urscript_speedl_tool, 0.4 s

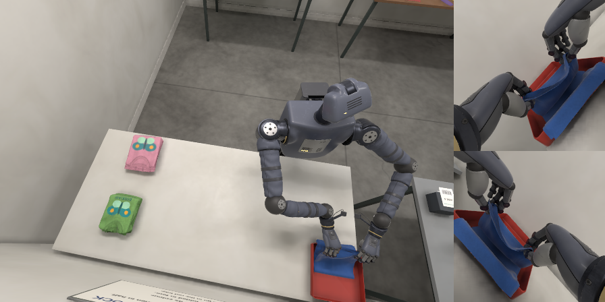R 540 1194 -21, 0 86 -52, 21 -51 -84, 0, tips 15 44 123, 21 57 125, 4 57 125, -13 53 122, -27 55 110. L 677 1195 -44, -18 86 -48, 48 50 72, 0, tips 16 -43 122, 21 -57 125, 4 -58 124, -12 -55 122, -28 -56 109. Base. Camera 1298, 0 91 42, 100 -1 0

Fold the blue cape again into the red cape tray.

speedl(in_tool([0.015, -0.044, 0.008, -0.04, -0.01, 0.00]), a=5) # right
rq_move(255) # right
set_thumb([0.000, 0.000, 0.000]) # right
set_index([0.000, 0.000, 0.000]) # right
set_middle([0.000, 0.000, 0.000]) # right
set_ring([0.000, 0.000, 0.000]) # right
set_little([0.000, 0.000, 0.000]) # right
speedl(in_tool([0.016, 0.043, 0.007, 0.04, -0.01, 0.00]), a=5) # left
rq_move(255) # left
set_thumb([0.000, 0.000, 0.000]) # left
set_index([0.000, 0.000, 0.000]) # left
set_middle([0.000, 0.000, 0.000]) # left
set_ring([0.000, 0.000, 0.000]) # left
set_little([0.000, 0.000, 0.000]) # left
set_base([0.000, 0.000, 0.000])
